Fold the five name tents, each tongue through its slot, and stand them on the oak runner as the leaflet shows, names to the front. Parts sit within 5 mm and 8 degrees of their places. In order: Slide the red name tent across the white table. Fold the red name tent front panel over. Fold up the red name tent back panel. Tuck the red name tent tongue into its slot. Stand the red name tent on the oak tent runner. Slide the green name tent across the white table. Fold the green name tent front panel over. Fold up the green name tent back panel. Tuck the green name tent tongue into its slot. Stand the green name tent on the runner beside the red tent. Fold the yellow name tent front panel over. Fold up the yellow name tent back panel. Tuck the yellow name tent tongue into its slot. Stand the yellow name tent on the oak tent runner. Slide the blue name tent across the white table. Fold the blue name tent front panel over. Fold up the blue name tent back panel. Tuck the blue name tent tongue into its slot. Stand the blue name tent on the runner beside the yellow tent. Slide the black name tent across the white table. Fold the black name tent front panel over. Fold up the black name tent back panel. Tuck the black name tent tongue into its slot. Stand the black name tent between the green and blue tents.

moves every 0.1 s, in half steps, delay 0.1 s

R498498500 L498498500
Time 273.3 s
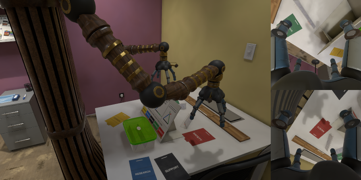C525 R606640450500600500473500596195t500390679i609500679m500609679r391500679e518576394 L557632567500600500527500404195t500610679i610500679m500390679r390500679e462567610

Lt500491504i495500502m500505502r505500502
Lt500455512i483498507m500517507r517499507
Lt500418508i445496512m499555512r555498512
Lt500394486i434496509m499566509r566497509
Lt500413472i440497502m499560502r560497502
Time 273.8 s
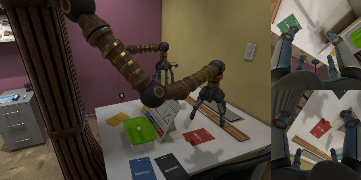C525 R607640450500600500473500596195t500390679i609500679m500609679r391500679e518576394 L557632567500600500527500404068t500524688i564496691m499436691r436498691e462567610

Lt500452476i468498498m500532498r532498498
Li491499499m500508499r508500499
Lt500494496i500500499m500500499r500500499
Lt500504503i495502490m500504490r504501490
Lt500513509i491504469m501507470r507503470
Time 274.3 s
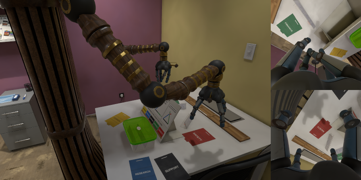C525 R607640450500600500473500596195t500390679i609500679m500609679r391500679e518576394 L557632567500600500527500404000t500477664i531495687m499468687r468497687e462567610

Lt500520513i500504451m501500451r500503451
Lt500522513i508503459m501496457r493502459
Lt500522514i512501476m501503469r490501476
Lt500508503i505501491m500495493r494500494
Li504500496m500497496r497500496
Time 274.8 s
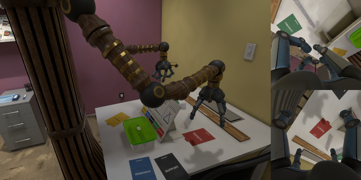C525 R607640450500600500473500596195t500390679i609500679m500609679r391500679e518576394 L557632567500600500527500404013t500499678i532500634m500467637r467500635e462567610

Lt500501501m500499495
Rt500509504i495500502m500495502r505500502
Rt500544512i477502509m500477509r523501509
Rt500582508i450504512m499450512r550502512
Rt500606486i441504509m499441509r559503509
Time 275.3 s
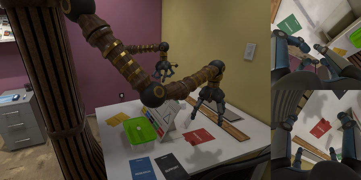C525 R607640450500600500473500596130t500437691i587502688m500587688r413501688e518576394 L557632567500600500527500404015t500500679i534500632m500466632r466500632e462567610

Rt500588471i447503502m499447502r553503502
Rt500548476i469502499m500469499r531502499
Ri491501499m500491499r509500499
Rt500505496i499500499m500499499r501500499
Rt500496503i494498490m500494490r506499490
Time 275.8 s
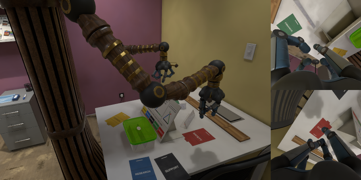C525 R607640450500600500473500596000t500523664i538505690m499538690r462504690e518576394 L557632567500600500527500404015t500500679i534500632m500466632r466500632e462567610

Rt500490508i491496470m501491469r509497469
Rt500484511i498496450m501498449r502497449
Rt500480512i506497455m501501457r494498456
Rt500476514i508498478m501498471r491499476
Rt500491505i505499492m500504490r494499496
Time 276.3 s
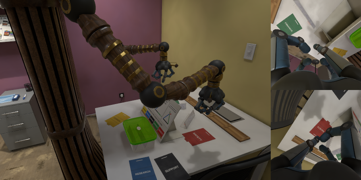C525 R607640450500600500473500596009t500502678i531500635m500531637r468500635e518576394 L557632567500600500527500404015t500500679i534500632m500466632r466500632e462567610

Rt500498500i503500497m500504496r497500497
Rm500502497
Le501512486
Rm500500499 Le494534466
Le493544454
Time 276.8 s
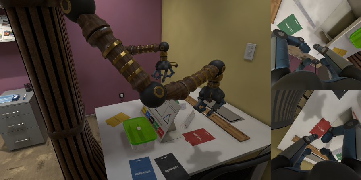C525 R607640450500600500473500596015t500500678i534500632m500534632r466500632e518576394 L557631567500600500527500404015t500500679i534500632m500466632r466500632e460570606

Le495544450
Le496540448
Le498536449
Le500532449
Le502530449
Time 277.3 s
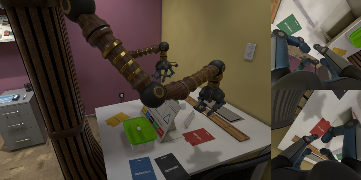C525 R607640450500600500473500596015t500500678i534500632m500534632r466500632e518576394 L557632567500600499527499404015t500500679i535500632m500466632r466500632e458582592

Le501526451
Le503524452
Le505522454
Le506518456
Le506514458
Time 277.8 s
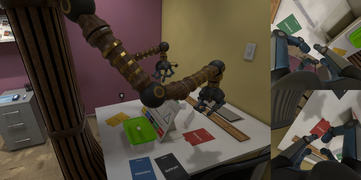C525 R607640450500600500473500596015t500500678i534500632m500534632r466500632e518576394 L557632567500600499527499404015t500500679i535500632m500466632r466500632e457589579

Le506512458
Le508512461
Le507510463
Le509508465
hold
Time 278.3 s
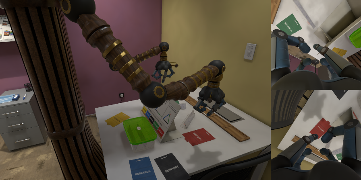C525 R607640450500600500473500596015t500500678i534500632m500534632r466500632e518576394 L557632567500600499527500404015t500500679i535500632m500466632r466500632e457593568

Le506500489
hold
hold
hold
hold
Re499508516
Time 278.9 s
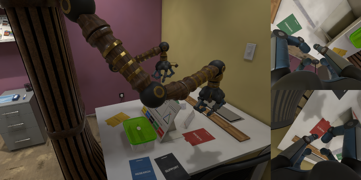C525 R607640450500600500473500596015t500500678i534500632m500534632r466500632e518576394 L557632566500600500527500404015t500500679i535500632m500466632r466500632e457593566

Re490518531
Re486520538
Re488518538
Re488518538
Re490516539
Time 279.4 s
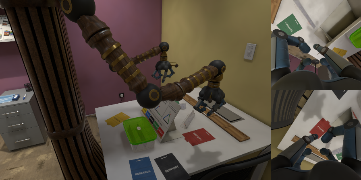C525 R607640450500600501473499596015t500500678i534500632m500534632r465500632e514582403 L557632567500600500527500404015t500500679i535500632m500466632r466500632e457593566

Re491514537
Re491510535
Re493508535
Re493508535
Re493508535
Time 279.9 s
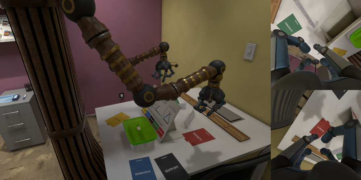C525 R606640450500600500473499596015t500500678i534500632m500534632r465500632e510586412 L557632567500600500527500404015t500500679i535500632m500466632r466500632e457593566

Re495506534
hold
hold
hold
R498474487502514498500 L498482500
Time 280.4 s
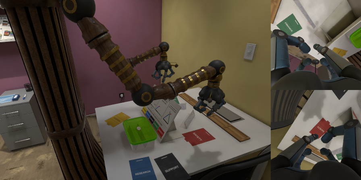C525 R607640450500600500473500596015t500500678i534500632m500534632r465500632e509587416 L557632567500600500527500404015t500500679i535500632m500466632r466500632e457593566

R501452474507526497500 L498466500e511488527
R503444466509532498500 L498462500e511478557
R505450444509538498500 L496476501e508480551
R510452416511544494500 Le506488524
R511456400512546492500
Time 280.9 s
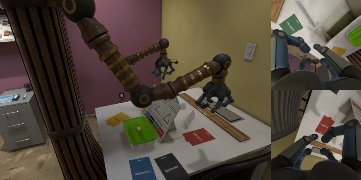C525 R608627436505600508506492599015t500500678i534500632m500534632r465500632e506588412 L557625567500600500527500404015t500500679i535500632m500466632r466500632e459590574

R512460396512546492500
R512460398511546494500
R512460398511546494500
R511460400510546492500
R511460402510546492500
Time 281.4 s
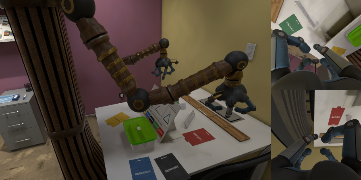C525 R612616408518597514548479585015t500500678i534500632m500534632r465500632e504589405 L557625566500600500527500404015t500500679i535500632m500466632r466500632e459590574

R509458400510546492500
R509458400510546492500
R511458400510546492500
R511458402510546492500
R511460400510546492500
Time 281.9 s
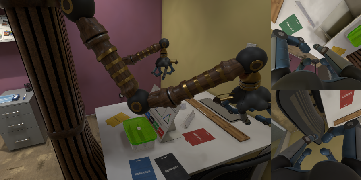C525 R616605379531594513578467553015t500500678i534500632m500534632r465500632e505586399 L557625566500600500527500404015t500500679i535500632m500466632r466500632e459590574

R511460402512544492500
R511458402512546492500
R510460406510544492500
R505472442505528495500
hold
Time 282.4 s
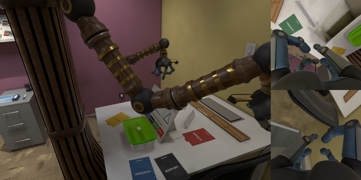C525 R619595354541591509589458517015t500500678i534500632m500534632r465500632e510582392 L557625566500600500527500404015t500500679i535500632m500466632r466500632e459590574

R498496502
hold
hold
hold
R496496501 L496498499
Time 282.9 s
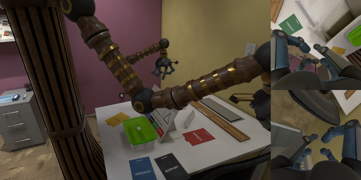C525 R619595354541591508589458517015t500500678i534500632m500534632r465500632e510582392 L557625566500600500527500404015t500500679i535500632m500466632r466500632e459590574

R493494503 L494498501
hold
hold
hold
hold
B498500504
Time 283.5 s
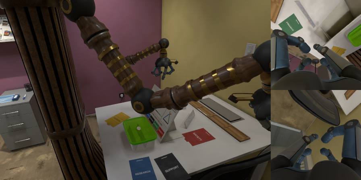C525 R619595355542591508589458517015t500500678i534500632m500534632r465500632e509582392 L556625566500600500527500404015t500500679i535500632m500466632r466500632e458590574

B493498516
B486496532
B479494547
B474493557
B472493561
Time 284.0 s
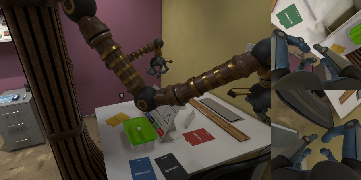C525 R625595375540591513587458527015t500500678i534500632m500534632r465500632e512582401 L539625578499600500538500407015t500500679i535500632m500466632r466500632e436590574

B473493559
B477493551
B484495538
B492498522
B496499511
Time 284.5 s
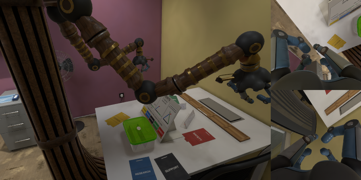C525 R629594409537591520580458543015t500500678i534500632m500534632r465500632e514582413 L506625592500600500555500416015t500500679i535500632m500466632r466500632e411590571

B492500517
B484501534
R487490499499500497500 B477501549
B473501557
B471502560
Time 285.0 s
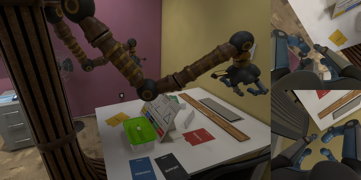C525 R628595434535590524574457552015t500500678i534500632m500534632r465500632e511583425 L484625601499600500565500424015t500500679i535500632m500466632r466500632e387590566

B473502557
B478501548
B485500534
B493500516
hold
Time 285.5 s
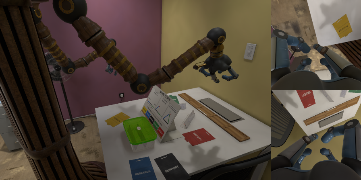C525 R619594468530591530564458564015t500500678i534500632m500534632r465500632e508582437 L447625607500600500577500436015t500500679i535500632m500466632r466500632e363590558

hold
hold
R493494499
hold
hold
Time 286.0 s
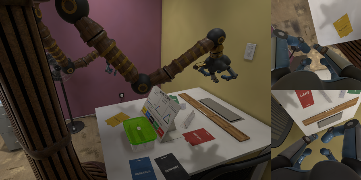C525 R620595468530590530563457564015t500500678i534500632m500534632r465500632e507582437 L448625607500600500577500436015t500500679i535500632m500466632r466500632e363590558

hold
hold
hold
hold
R496502499 L496504499
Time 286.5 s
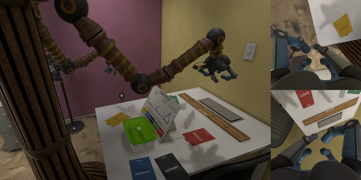C525 R620595468530591530564457564015t500500678i534500632m500534632r465500632e508582437 L448625607500600500577500436015t500500679i535500632m500466632r466500632e363590558

R496512499e501514501 L496514499e501514504
R496526499e504530501 L497528500e503528506
R497538500e503538503 L497538500e503538506
R499546501e500540503 L497548500e501540501
R497548500e499542501 L497550500e501540499
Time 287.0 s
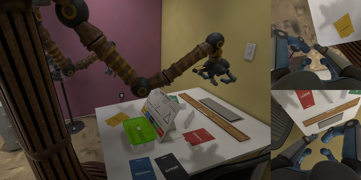C525 R619603468530590530564457564015t500500678i534500632m500534632r465500632e507591437 L448633607500600500577500436015t500500679i535500632m500466632r466500632e363598557

R496542499e500540500 L497542500e503538503
R494536500e501538501 L496538499e501538504
R494536500e503538503 L496538499e501538504
R497536500e503538503 L497538500e504538504
R497536500e504538501 L499538501e504538504
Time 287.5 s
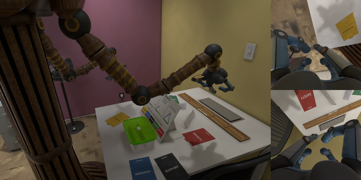C525 R619615468530590530564457564015t500500678i534500632m500534632r465500632e507602437 L448645607500600500577500436015t500500679i535500632m500466632r466500632e363610557

R497536500e504538501 L497538500e503538506
R496536499e503538503 L497538500e503538506
R496538499e501538501 L497540500e501538504
R497538500e501538501 L497538500e501538504
R497536500e504538501 L496536499e503538506
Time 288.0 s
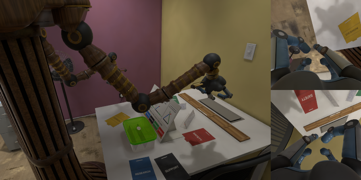C525 R619626468530590530564457564015t500500678i534500632m500534632r465500632e507613437 L448657607500600500577500436015t500500679i535500632m500466632r466500632e363621557

R497528500e507536501 L499530499e504536507
R497516500e508526503 L499520499e504528510
R497504500
hold
hold
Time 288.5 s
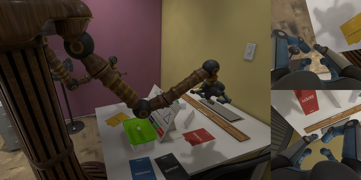C525 R619632468530590530564457564015t500500678i534500632m500534632r465500632e508619437 L448662607500600500577500436015t500500679i535500632m500466632r466500632e363627558

hold
hold
R496542507 L497500500
R494584514500498500500
R493600510
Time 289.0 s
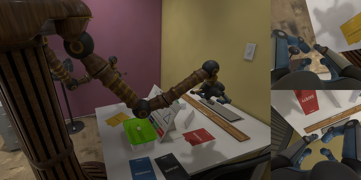C525 R619639469530591530564458565015t500500678i534500632m500534632r465500632e504622437 L448662607500600500577500436015t500500679i535500632m500466632r466500632e363627558

R496598501
R496600496
R496598496
R496598496
R497598497
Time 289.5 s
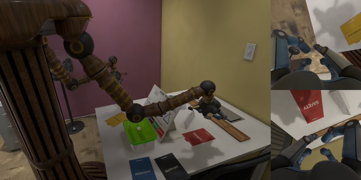C525 R619666469529591530563458565015t500500678i534500632m500534632r465500632e497626436 L448662607500600500577500436015t500500679i535500632m500466632r466500632e363627558

R496598499
R496590499
R496554499
R496516499
hold
